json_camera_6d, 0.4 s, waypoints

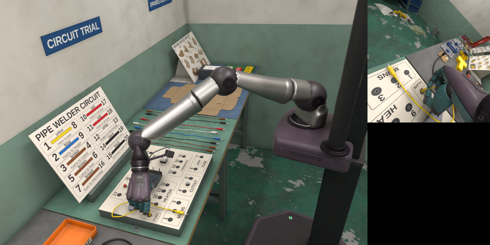R -122 298 994, 6 87 49, 0 49 -87, 0, tips 18 37 106, 19 53 108, 6 45 63, -10 42 56, -22 42 51. Base. Camera 1591, -7 -86 -50
{"arm": {"position": [-0.122, 0.298, 0.994], "rotation": [0.998, -0.053, -0.031, -0.001, 0.493, -0.870], "gripper": 0.000, "thumb": [0.018, 0.037, 0.106], "index": [0.019, 0.053, 0.108], "middle": [0.006, 0.045, 0.063], "ring": [-0.010, 0.042, 0.056], "little": [-0.022, 0.042, 0.051]}, "base": [0.000, 0.000, 0.000]}

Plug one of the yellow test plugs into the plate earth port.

{"arm": {"position": [-0.123, 0.303, 0.997], "rotation": [0.998, -0.056, -0.032, 0.000, 0.497, -0.868], "gripper": 0.000, "thumb": [0.019, 0.049, 0.099], "index": [0.022, 0.041, 0.100], "middle": [0.006, 0.045, 0.063], "ring": [-0.010, 0.043, 0.056], "little": [-0.021, 0.041, 0.052]}, "base": [0.000, 0.000, 0.000]}
